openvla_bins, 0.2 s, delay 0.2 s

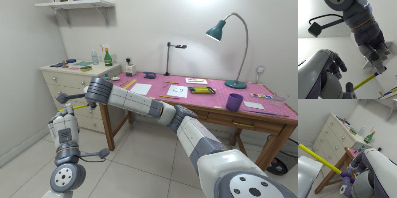R -261 28 585, -25 65 72, -45 -74 51, 0, tips 18 36 107, 19 53 108, 7 45 62, -10 43 56, -22 42 51. L -294 59 498, -40 -33 86, 5 93 38, 15, tips 17 -26 107, 17 -68 108, 6 -43 74, -10 -41 65, -22 -39 59. Base. Head -43 29. Camera 441, 0 -88 -48

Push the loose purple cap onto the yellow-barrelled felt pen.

144 114 142 130 131 121 0 128 128 128 128 128 128 128 128 128 128 128 128 128 128 128 128 128 128 128 128 128 40 128 128 128 128 128 128 128 128 128 128 128 128 128 128 128 128 128 128 128 128
